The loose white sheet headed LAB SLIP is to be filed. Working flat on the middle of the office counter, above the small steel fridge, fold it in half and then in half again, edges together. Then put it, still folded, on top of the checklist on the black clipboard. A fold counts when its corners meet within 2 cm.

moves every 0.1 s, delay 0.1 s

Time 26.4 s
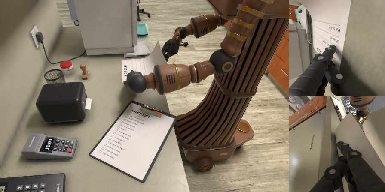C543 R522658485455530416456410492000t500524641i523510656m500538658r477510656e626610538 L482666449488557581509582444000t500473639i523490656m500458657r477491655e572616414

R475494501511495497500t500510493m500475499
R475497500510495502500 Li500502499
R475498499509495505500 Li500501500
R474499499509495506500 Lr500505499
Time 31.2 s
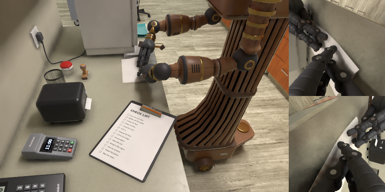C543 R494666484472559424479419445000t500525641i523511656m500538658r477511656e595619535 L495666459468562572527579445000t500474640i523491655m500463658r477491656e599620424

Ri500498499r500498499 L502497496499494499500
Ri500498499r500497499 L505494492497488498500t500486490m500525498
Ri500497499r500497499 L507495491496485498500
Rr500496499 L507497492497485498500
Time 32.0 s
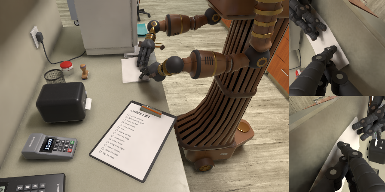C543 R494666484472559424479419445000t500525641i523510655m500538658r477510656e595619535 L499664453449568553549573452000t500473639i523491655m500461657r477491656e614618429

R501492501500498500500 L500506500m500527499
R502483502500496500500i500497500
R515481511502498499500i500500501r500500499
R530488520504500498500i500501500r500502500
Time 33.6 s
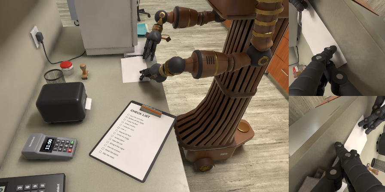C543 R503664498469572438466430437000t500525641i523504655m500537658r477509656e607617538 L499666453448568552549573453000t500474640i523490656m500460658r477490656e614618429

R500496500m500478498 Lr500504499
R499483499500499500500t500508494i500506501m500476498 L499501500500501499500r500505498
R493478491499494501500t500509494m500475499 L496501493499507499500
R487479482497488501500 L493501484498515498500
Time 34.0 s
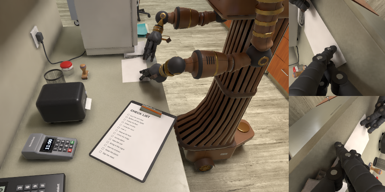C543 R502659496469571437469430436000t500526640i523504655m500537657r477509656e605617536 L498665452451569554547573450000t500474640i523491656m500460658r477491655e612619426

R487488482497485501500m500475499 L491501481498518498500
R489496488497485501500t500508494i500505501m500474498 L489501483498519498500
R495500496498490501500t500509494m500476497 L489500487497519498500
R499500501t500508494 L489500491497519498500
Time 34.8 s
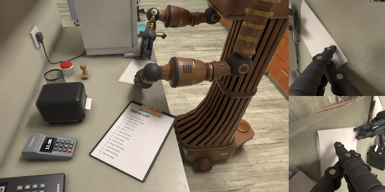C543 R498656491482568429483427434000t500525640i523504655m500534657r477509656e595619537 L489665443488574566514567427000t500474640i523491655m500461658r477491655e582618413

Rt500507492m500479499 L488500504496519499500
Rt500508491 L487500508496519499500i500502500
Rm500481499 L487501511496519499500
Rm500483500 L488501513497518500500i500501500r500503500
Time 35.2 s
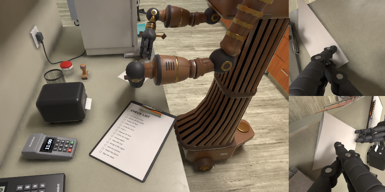C543 R498656491482568429483427434000t500523640i523504655m500533657r477509656e595619537 L485665444504578563496563423000t500474640i523491655m500461658r477492655e566615418

Rt500510489 L488501515497518500500
R499501500t500509490m500484500 L489501517496519500500
R498513499500496499500m500484500 L489501521496519501500
R497526499500492499500t500511489m500486499 L490501523497517501500
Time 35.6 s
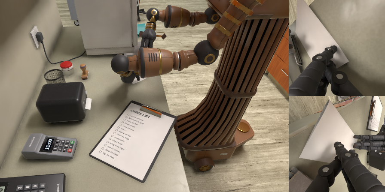C543 R498658490484568429484427433000t500520640i523504655m500533658r477509656e593619537 L480665452522581555470559425000t500474640i523492655m500461658r477492656e552609427

R497525500500494500500t500514487m500492500 L493495516498511500500i500499500r500502499
R499517501t500510491m500492499 L497488506
R501507500t500511492m500489499 L500479499505499498500r500498500
Rt500513491i500499499m500486499 L501476496511496496500r500497501
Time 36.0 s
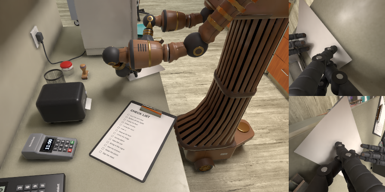C543 R497666491488568428488427433000t500522638i523508656m500533658r477509656e590620539 L478660456528580554465561429000t500474640i523491655m500461658r477494655e548607429

R502503498i500499499m500485499 L499483495509497497500r500497501
Rt500514491i500500499
Rt500513492i500500499m500484499 Lt500490493m500526498
Rt500514490i500501499m500483499 Lm500525497
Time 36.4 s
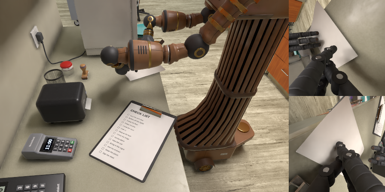C543 R497665490488568428488427433000t500524639i523508655m500534657r477509656e590620539 L478655455529574560468567433000t500474640i523491655m500461658r477491656e547606426

Rt500514489i500502498m500482499 Lt500491494m500524497
R502503500501501500500t500515488i500502498m500481499 Lt500492493
R506502504500506500500t500513491i500506498m500480499 Lm500523498
R512502508500511500500 Lt500493493m500523498
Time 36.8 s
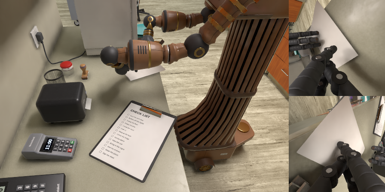C543 R498666491486568428486427433000t500526639i523510654m500536657r477511656e592620540 L478655455529574561468567433000t500473639i523491655m500464657r477491656e547606426

R515501510501514500500t500511492i500501500m500480499 Lt500491491m500521499
R515500510501514500500t500510492i500498501r500495498 Lt500491491m500522499
R514500510500514500500t500511492i500496501m500479499r500494498 Lt500491490m500520499
R513499509500513500500i500495500r500493498 L501500501500499500500t500490489m500519500
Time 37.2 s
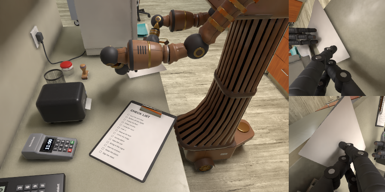C543 R503666495472568432474427437000t500526640i523512655m500537658r477512656e606618540 L478655455529574560468567433000t500475639i523491655m500465657r477491656e547606426

R508490505500509500500i500495500 L504502505502493501500t500490489m500518500
R505480502499504500500i500498500r500494499 L508504509504486501500t500492490m500518499
R510476501494502503500t500510493i500500501r500499500 L511505510505484501500t500490490m500518499
R519480502488504506500t500509493r500502501 L511504510505484501500t500489489m500512499
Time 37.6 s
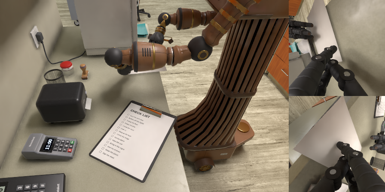C543 R506660497465566434468425442000t500526640i523508655m500537658r477506655e614615540 L480656458519572566477569431000t500479640i523491655m500465658r477491656e556611426

R527489500486505503500r500503501 L512504510506484500500t500485487m500510499
R532498497485506497500t500508493 L512504510507484499500t500490491m500510499
R535504494485507493500m500480500 L512505508507484499500t500488490m500510498
R538508493486507492500t500509492 L512506507507484499500
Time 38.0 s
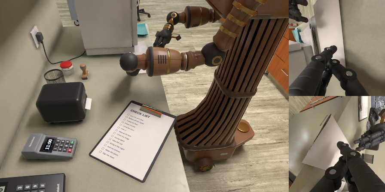C543 R519657496458552425464415461000t500526640i523509656m500537658r477509656e629609544 L485658462502566575494575434000t500480640i523491655m500466658r477491656e571617426

R540512493487508492500m500481500 L513505506508485498500t500486489m500507498
R540514494489509493500t500509492m500482499 L513504505508486498500t500492494m500510497
R525509497493506495500m500483499 L508503503505491499500t500492493m500514497
R508503499m500485499 L503501502t500495495m500513499
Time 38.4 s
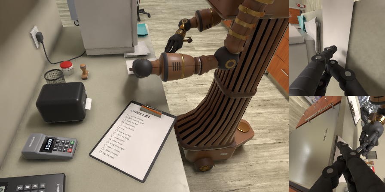C543 R535662493454543422451415482000t500522641i523509656m500537658r477509656e640601542 L490660465487558581510582443000t500475637i523491655m500467656r477491656e583619425

Rm500485498 Lt500493493
Lm500511500
Rm500487497
Rt500509492m500485497
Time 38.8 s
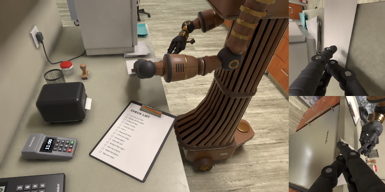C543 R535662493454542422450415483000t500525640i523509656m500534657r477509656e640601542 L490660465486557581510582444000t500475637i523491655m500467656r477491656e583619425

Rt500507493m500484498 L502499500t500494494m500513499
Rt500507493 Lt500493493m500515499
Rt500507493m500486499 Lt500493492m500514500
Rt500508492m500487500 L500500500t500493493
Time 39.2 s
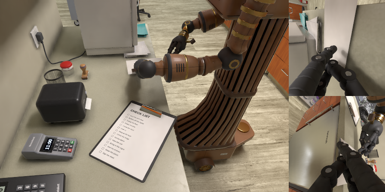C543 R536662493454542422450415483000t500526638i523509656m500534656r477509656e640601542 L490660465486557581510582444000t500476637i523491655m500468656r477491656e583619425

Rt500507492 Lt500492492m500513500
Rm500487500 Lm500515499
R502500500t500507492m500487500 L501502498500498500500t500489490m500513499
R504502501m500488500 L503506494500493499500t500492493m500514498
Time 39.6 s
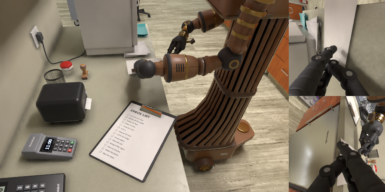C543 R536662493454542422450415483000t500525637i523509656m500534657r477509656e640601542 L490660465486557581510582444000t500477637i523491655m500468657r477491656e584619425

R505504501t500507492m500488499 L503509493500493499500m500514498
R505505500t500507493m500489499 L502510496t500491493m500515498
R504516498t500508492 L500509499500499500500t500492493m500516498
R501535495m500489499 L500509500t500491492m500512499
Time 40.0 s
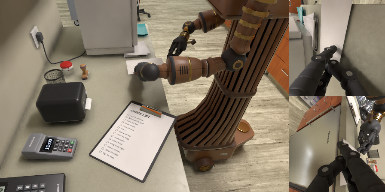C543 R538664493454542422450415483000t500524637i523509656m500532657r477509656e640601542 L491664463481557580515582445000t500477637i523491655m500469656r477491656e587620424

R499543494t500510490m500490500 L500507501t500491493m500514499
R498537493500501500500t500507493m500490499 L501503502t500489493m500515499
R491525492499503501500t500508493m500488499 L504501503t500487492m500520498
R479512491496506503500m500488499 L506501505t500487492m500518499
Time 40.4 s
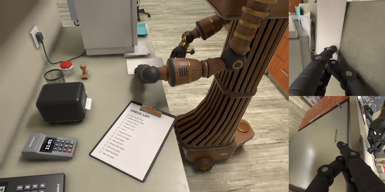C543 R537681490453542422450415484000t500524637i523509656m500533656r477509656e633607540 L491666463480557580515582445000t500476637i523491655m500468657r477490656e588620425

R475501492495506503500t500507494m500490499 L505500504t500487491m500522498
R482494496496502502500t500508493 Lt500489493m500521499r500503499
R490485499498499502500t500507493 Lt500488491m500523499
R494474501499497501500t500510492m500489500 Lt500489492m500523499
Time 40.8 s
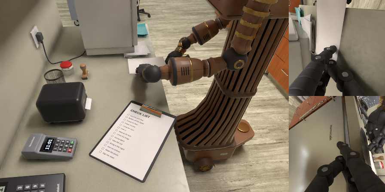C543 R528680487448535422453412492000t500524637i523509656m500532656r477509656e628609539 L493666464480557580515582445000t500474639i523490655m500464657r477489656e589620425

R496468501500496500500t500509494m500487500 Lm500523499
R494470500500496500500t500511493m500486500 Lt500489492m500522499r500503499
R489474498500497500500t500513492 Lm500522499r500504499
R482476497501497499500t500512492m500484499 Lm500524498
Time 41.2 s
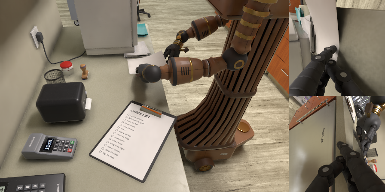C543 R525668487452534420454412490000t500525638i523509656m500534657r477509656e629608539 L493666464480557580515582445000t500475640i523490655m500463658r477490655e589620425

R476478497503496498500t500513492 Lt500489493m500525498
R472481498506493497500m500482499
R471485498506494497500 Lm500523499
R470490496503497499500 Lt500491494r500504499
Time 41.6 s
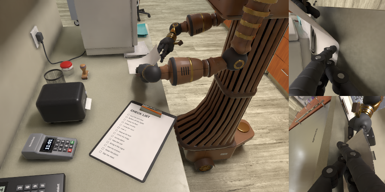C543 R515659486459541418452414481000t500527639i523509656m500536657r477509656e620613538 L493666464480557580515582445000t500474640i523490655m500463657r477490655e589620425

R475494496503496502500t500512491
R483498499508492505500t500511491 Lm500527499
R489499501511489508500t500511492 Lt500492495
R491500501511488509500m500479499
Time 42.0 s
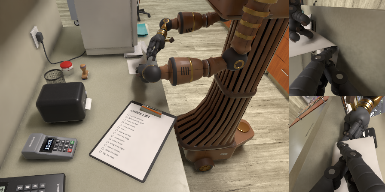C543 R505657485465547419459414469000t500528639i523509656m500537657r477509656e610616537 L493666464480557580515582445000t500475640i523490655m500461658r477490655e589620425

R493500501511489508500 Li500501500m500526499
R495501501511489508500 Lr500505499
R496504501509491506500 Lt500489493
R498509501t500509493 Li500502500
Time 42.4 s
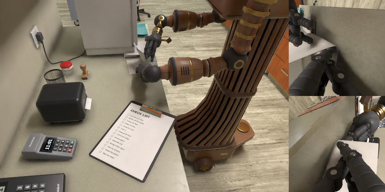C543 R503657486472556422476417449000t500528639i523509656m500538657r477509656e604618536 L493666464480557580515582445000t500477642i523490656m500463658r477490655e589620425

R500509501501499501500
Rt500510492
Rt500510493
R500500500
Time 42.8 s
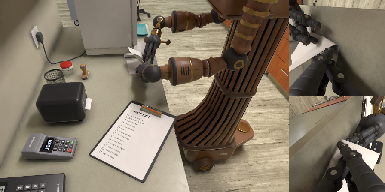C543 R503660486473557423479418447000t500528639i523509656m500538657r477509656e604618537 L493666464480557580515582445000t500476642i523491656m500463658r477491655e589620425

hold
hold
hold
R499500500
Li500501499
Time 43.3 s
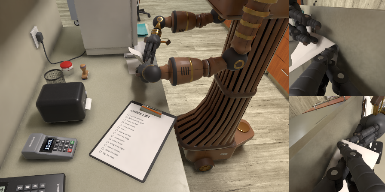C543 R502660486473557423478418447000t500528639i523509656m500539657r477509656e603618537 L493666464480557580515582445000t500476642i523491656m500463658r477491656e589620425

hold
Rr500500499
Lr500505499
hold
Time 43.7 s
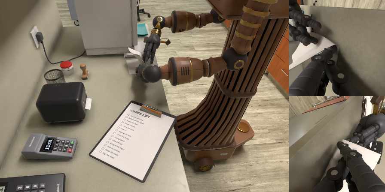C543 R502660486473557423478418447000t500528639i523509656m500539657r477509655e603618537 L493666464480557580515582445000t500476642i523491655m500463658r477491656e589620425

Rr500501500
Li500499500
hold
R500501500
R501504500r500500501
R502506499500499500500
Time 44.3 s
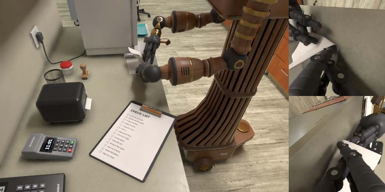C543 R502661486473557423478418447000t500528639i523509656m500539657r477510655e603618537 L493666464480557580515582445000t500476642i523491655m500463658r477491656e589620425

R503507499 Lr500505498
R502506499500499500500
Rr500498500
R500501500
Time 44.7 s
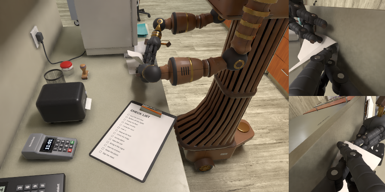C543 R503663486474557422479418447000t500528639i523509656m500539657r477510656e603618537 L493666464480557580515582445000t500476642i523491655m500463658r477491655e589620425

Rr500498499
Rr500501500
Rr500501500 Lr500505499
Rr500499499
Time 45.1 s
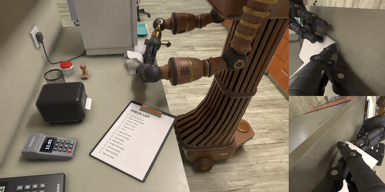C543 R503664486474557422479418447000t500528639i523509656m500539657r477510656e603618537 L493666464480557580515582445000t500476642i523490655m500463658r477491655e589620425

hold
hold
hold
hold
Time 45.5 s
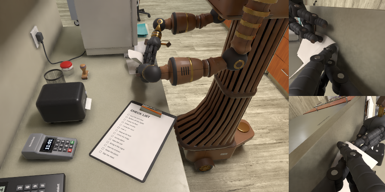C543 R503664486474557422479418447000t500528639i523509656m500539657r477509655e603618537 L493666464480557580515582445000t500476642i523490655m500463658r477491655e589620425

hold
R500503500500498500500
R500506500500496500500
R500506500501496499500
R500506500501497499500r500498500
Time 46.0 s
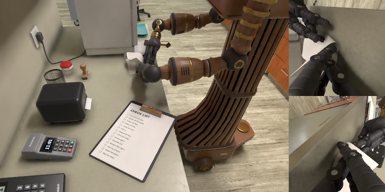C543 R504665486477557421481418446000t500528639i523509656m500539657r477510655e601618538 L493666464480557580515582445000t500476642i523490655m500463658r477491655e589620425

hold
hold
L500495500i500501501
Rr500498500 L499490499
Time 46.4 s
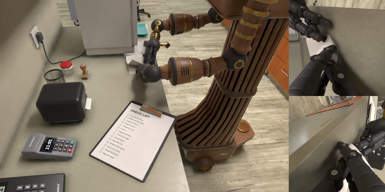C543 R504666486478558421482418445000t500528639i523509656m500539657r477510656e601619538 L493665464480557580515582445000t500476642i523489656m500463658r477494655e589620425

L497488494i500501500r500501500
L498488487r500497501
Rr500496499 L500484479r500496501
L504480476i500502499
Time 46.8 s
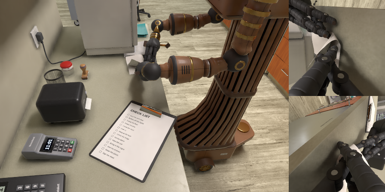C543 R504666486478558421482418445000t500528639i523509656m500539657r477510656e601619538 L492658457480557579515582445000t500476642i523496655m500463658r477492655e589620420

L509478486499501500500i500495501
Rr500496499 L513478498497503499500
Rr500496499 L515479504497504499500
L514480505497503499500t500490493i500494501m500523498
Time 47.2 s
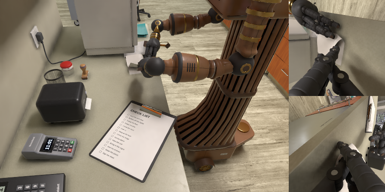C543 R504666486478558421482418445000t500528639i523509656m500539657r477510656e601619538 L497650456483560578514580441000t500476642i523496655m500463658r477491655e592619416

L509488502498502499500m500522497
L503496500t500491494i500501499m500518498
Rr500495498 Li500495501m500516498
Lt500492494m500517498
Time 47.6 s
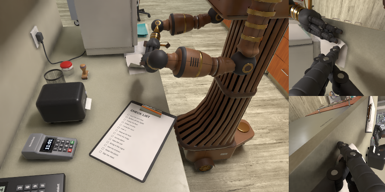C543 R504666486478558421482418445000t500528639i523509656m500539657r477510656e601619538 L499647456485562577514579440000t500474640i523499654m500464657r477491655e593619416

Lt500494494
Rr500495499 Lm500520499
L499500501t500494493m500519499
Lt500493492m500517500
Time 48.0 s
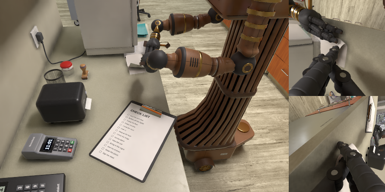C543 R504666486478558421482418445000t500528639i523509656m500539657r477510655e601619538 L499647456485562577514579440000t500475640i523496655m500466657r477491655e593619417

Rr500494499 Lt500492491
Lm500515500
Lt500489489
Lt500491491m500513499
Lt500491492
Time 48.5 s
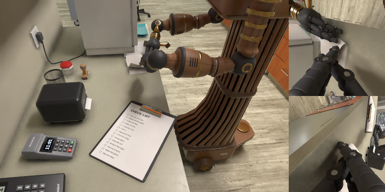C543 R504666486478558421482418445000t500528639i523509656m500539657r477509656e601619538 L499647456485562577514579440000t500477639i523496655m500466658r477491655e593619417

L498499513501497499500m500512499
L495498532501493497500t500490491m500512498
Rr500495498 L493501535500492496500t500489490m500512499
L492505523500494496500t500490491
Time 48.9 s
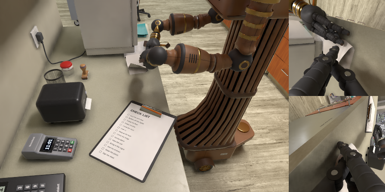C543 R504666486478558421482418445000t500528639i523509656m500539657r477509656e601619538 L497647466481562577521579442000t500476638i523496655m500467657r477491655e593620429

L491513509501496497500t500491491m500513499
L491522500t500492491m500512500
L493526496m500513499
L495524496t500490489m500511499
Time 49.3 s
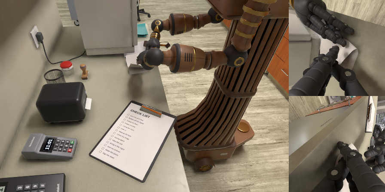C543 R503666486478558421482418445000t500528639i523509656m500539657r477508655e601619538 L494657468481561577525579444000t500477637i523496655m500468657r477491655e591620431

L497520498t500491492m500513499
L499517499t500489492m500515499
L500514498t500488492
Rr500495499 L500512498t500488493m500517499
